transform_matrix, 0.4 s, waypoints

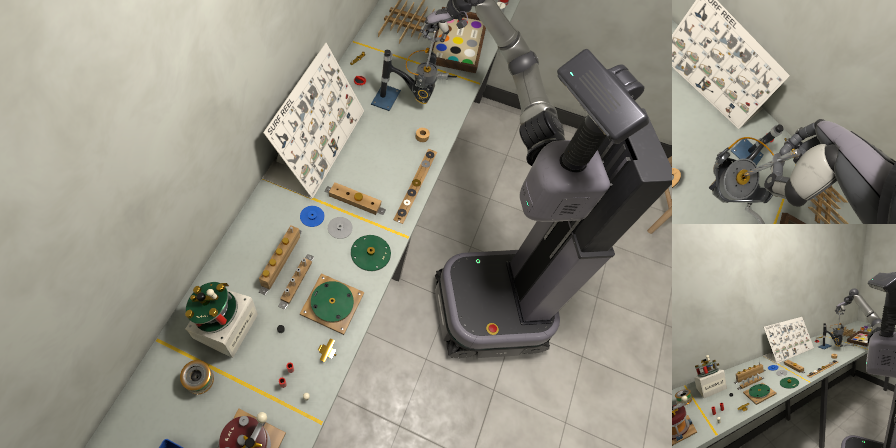R 338 -523 320, 2 14 -99, 87 -49 -5, 6, tips 15 25 91, 15 49 92, 5 37 54, -8 35 48. Base. Camera 725 806 1515, -3 -50 -87, -100 6 0
matrix: 0.488 0.873 0.020 0.338 0.863 -0.486 0.140 -0.523 0.132 -0.051 -0.990 0.320; gripper: 0.006; thumb: 0.015 0.025 0.091; index: 0.015 0.049 0.092; middle: 0.005 0.037 0.054; ring: -0.008 0.035 0.048
base: 0.000 0.000 0.000

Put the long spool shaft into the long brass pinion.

matrix: 0.491 0.871 -0.004 0.339 0.861 -0.485 0.154 -0.524 0.132 -0.079 -0.988 0.260; gripper: 0.000; thumb: 0.015 0.029 0.089; index: 0.015 0.046 0.090; ring: -0.008 0.036 0.048
base: 0.000 0.000 -0.001
